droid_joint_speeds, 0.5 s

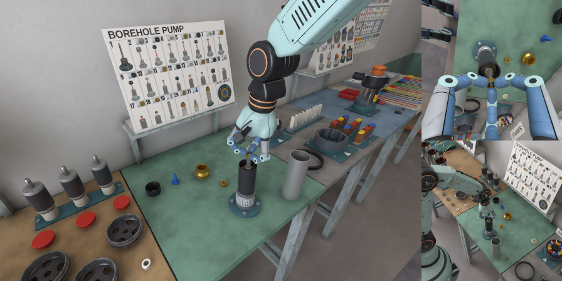R joints 3 3 125 1 35 6, 385 -18 1000, 15 0 -99, 97 -17 15, 12, tips 0 -15 132, 12 7 132, -11 7 132. Torso joints 269. Base. Camera 75 308 1336, 70 -46 -55, -57 -82 -3

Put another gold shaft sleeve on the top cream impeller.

[0.00, 0.10, 0.05, 0.01, -0.16, -0.01, 1.00, 0.000, 0.000, 0.000, 0.000, 0.000, 0.000, 0.000, 0.000, 0.000, 0.000, 0.000, 0.000, 0.000]
